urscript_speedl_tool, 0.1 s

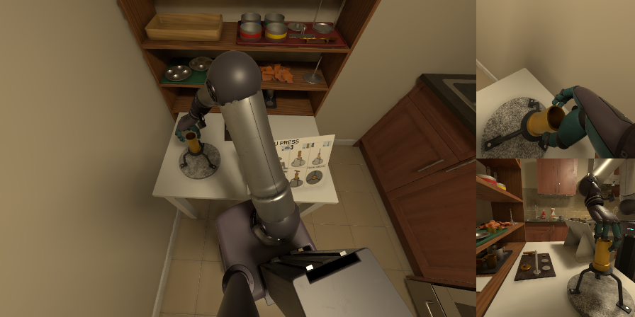R -231 610 489, 1 100 1, -99 1 -15, 59, tips 15 10 124, 24 83 126, 6 84 126, -10 40 66, -21 39 60. Base. Camera 835, 0 86 52, 100 0 0

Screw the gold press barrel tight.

speedl(in_tool([-0.011, -0.001, -0.005, 0.03, 0.01, -1.62]), a=5)
rq_move(99)
set_thumb([0.000, 0.000, 0.000])
set_index([0.000, 0.000, 0.000])
set_middle([0.000, 0.000, 0.000])
set_ring([0.000, 0.000, 0.000])
set_little([0.000, 0.000, 0.000])
set_base([0.000, 0.000, 0.00])
